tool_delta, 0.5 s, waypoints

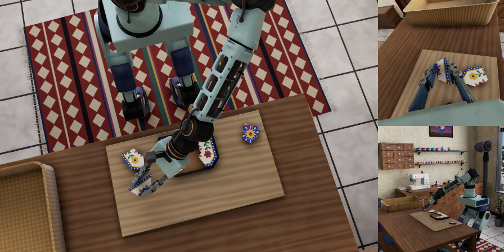R -136 982 52, -57 67 -47, -64 0 77, 34. Camera 1062, 1 97 24, 100 -1 0

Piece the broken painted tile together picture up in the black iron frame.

R482489475551499455486
